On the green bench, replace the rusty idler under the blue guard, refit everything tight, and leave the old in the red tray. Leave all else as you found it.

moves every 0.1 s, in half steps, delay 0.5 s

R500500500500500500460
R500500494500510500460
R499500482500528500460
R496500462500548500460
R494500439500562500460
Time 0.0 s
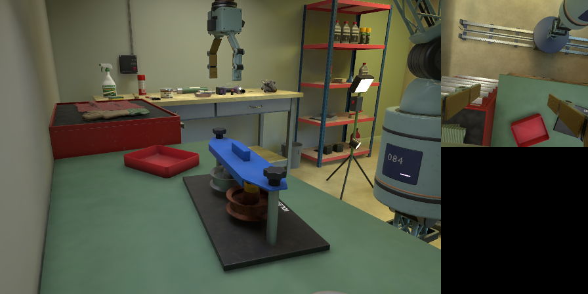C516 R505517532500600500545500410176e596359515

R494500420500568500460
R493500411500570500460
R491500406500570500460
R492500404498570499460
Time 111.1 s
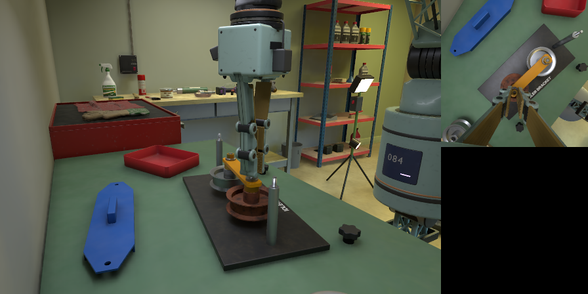C516 R516547383500600500559500581015e586382433

R500500500500456500500
hold
hold
R500494500
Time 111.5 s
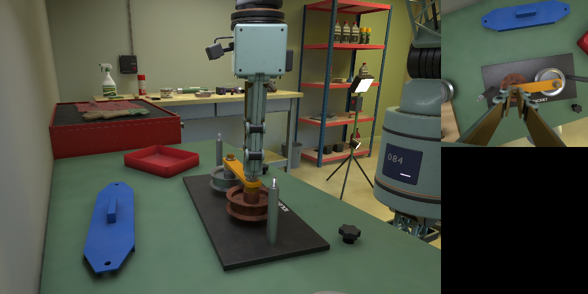C516 R516547383500600500500500600015e586382433

R500488500500504500500
R504480500500518500500
R509478499500538500500
R520480498500558500500
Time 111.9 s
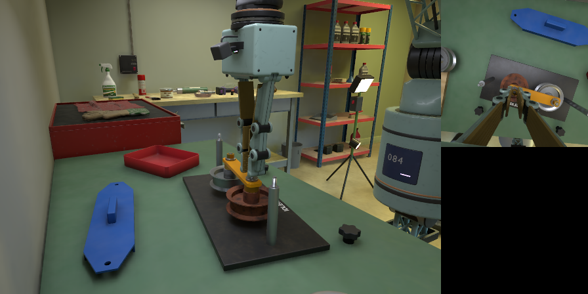C516 R516547383500600500458500591015e586382433

R529484497501572498500
R538492498501576498500
R544498498501578498500
R551502497500580500500
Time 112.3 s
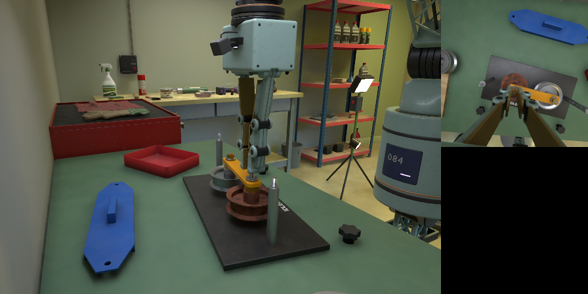C516 R516546383500600500461500592015e587381434

R554502494500578500500
R554508496501578498500
R553514498501578498500
R551518497499580497500
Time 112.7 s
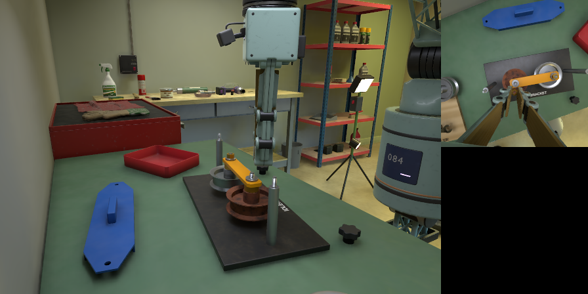C516 R520542383500600500504500600015e592377435

R549522496498580499500
R545528497499580497500
R543534496501578498500
R538538496501578498500
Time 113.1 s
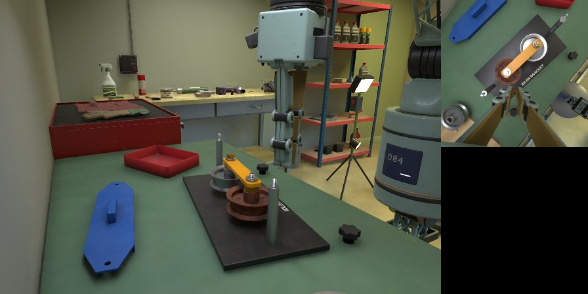C516 R532543382499600500563500578015e597374434

R533544498500580500500
R524548499498580499500
R520552499498580499500
R513554499498582499500
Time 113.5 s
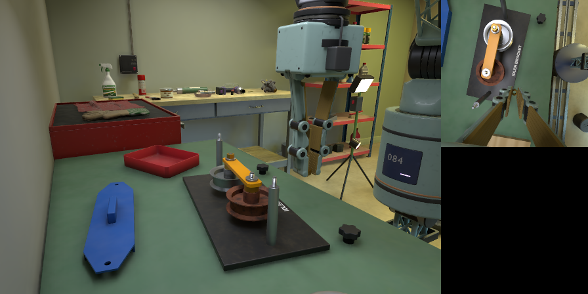C516 R542547382499600500593501537015e601373432

R511548500500582500500
R506544500500576500500
R504536500500560500500
R500530500498538499500
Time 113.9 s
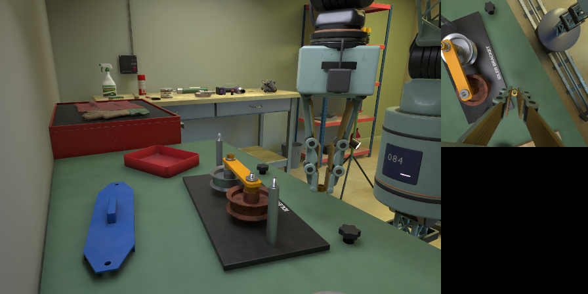C516 R550556381499600500596501473015e600376427

R500528500498518499500
R500522500
R500514500
R500508500
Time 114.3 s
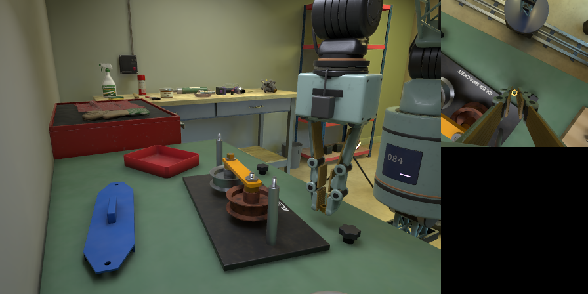C516 R552567381500600500565500424015e597381422

hold
R500502500
hold
hold
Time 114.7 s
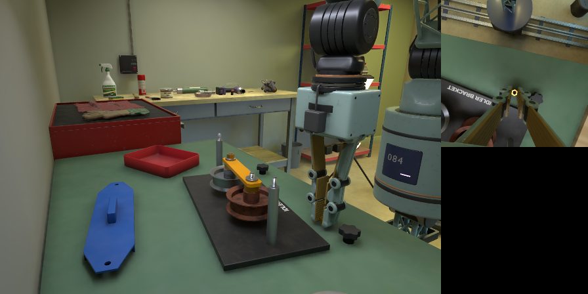C516 R552572381501600500551500414015e594385420

R500502500500500500510
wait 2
R500500500
R500496500
R500484500
